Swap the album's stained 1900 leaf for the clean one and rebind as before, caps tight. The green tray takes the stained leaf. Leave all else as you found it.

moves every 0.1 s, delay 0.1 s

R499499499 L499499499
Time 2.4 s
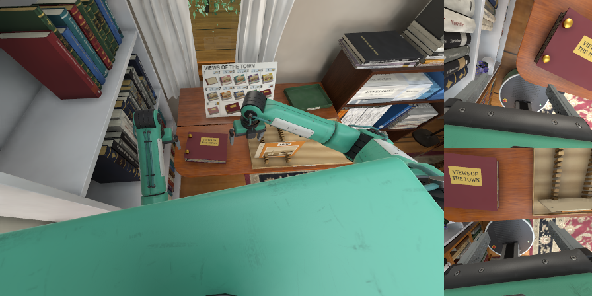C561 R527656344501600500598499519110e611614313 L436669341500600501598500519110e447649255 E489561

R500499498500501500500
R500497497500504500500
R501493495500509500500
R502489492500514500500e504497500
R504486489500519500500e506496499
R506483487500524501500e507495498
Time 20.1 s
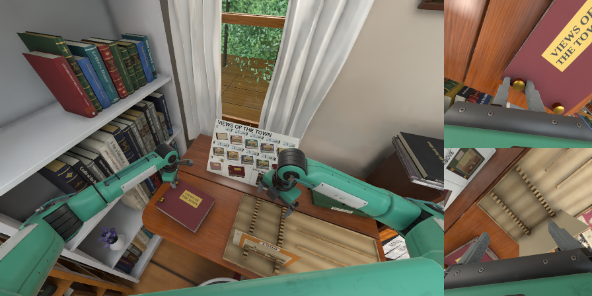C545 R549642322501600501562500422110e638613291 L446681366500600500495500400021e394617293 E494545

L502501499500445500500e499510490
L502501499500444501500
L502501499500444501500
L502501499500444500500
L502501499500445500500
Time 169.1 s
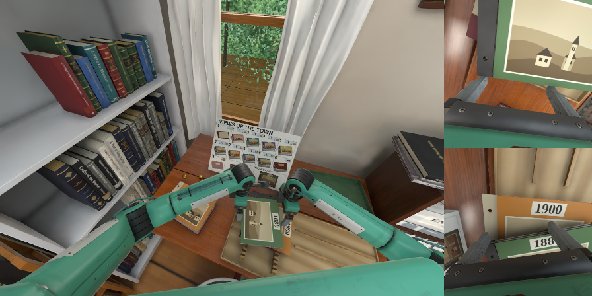C545 R567677331497600497492497400110e638627267 L521677335504600497492498400110e439630299 E494545

R453498512500482504500e456520538 L472497489500482497500
R450499512500482504500e454517540 L471497490500482497500
R448499512500481504500e451515541 L471497490500481497500
R445499512499480504500e447513541 L471497490501480497500
R445499511499480504500e446510539 L472497491501480497500
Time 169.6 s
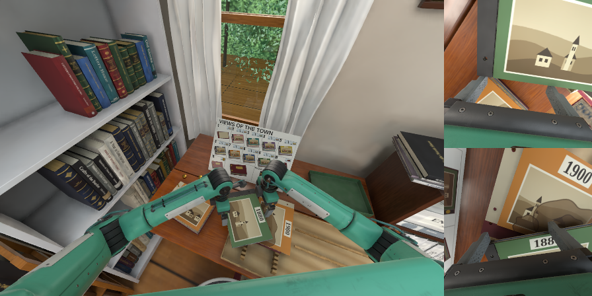C545 R546675339498600496523497403110e623633283 L502676329505600498523497403110e421635290 E494545

R449500508499482504500e452502539 L476497492501482497500
R454500505499484504500e460494539 L481497495501484497500
R456500504499485504500 L484497496502485497500
R456501503499485504500 L484498497502485497500
R454501503498485503500 L482498498502485497500
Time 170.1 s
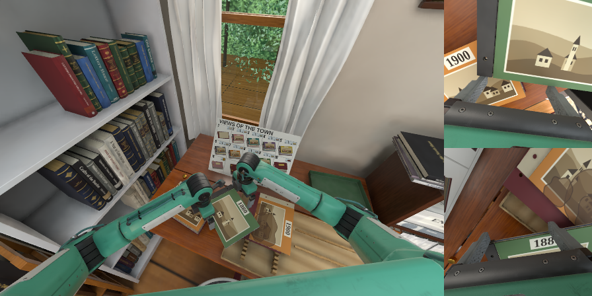C545 R525675347499600496551497414110e607631299 L485675324505600500550497414110e408638279 E494545

R452501502498484503500 L482498498502485497500
R450501502498484503500 L481498499502484497500
R450501501498483504500e441497521 L481498499503484497500
R449501500497483504500e440496518 L481498501503483497500
R448502499497483503500e438493518 L481498501503483498500
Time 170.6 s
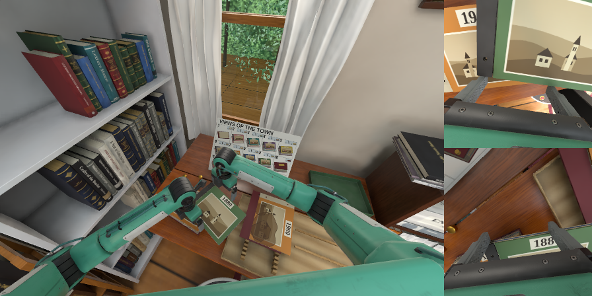C545 R505675353501600496572497430110e589629310 L472676321505600501571497430110e399638269 E494545

R447502498498483503500e436490517 L480498502503483498500
R453502497497485503500e441489512 L484498504503485498500
R470501493497491503500e456493506 L493497506504491498500
R486501490497496502500
hold
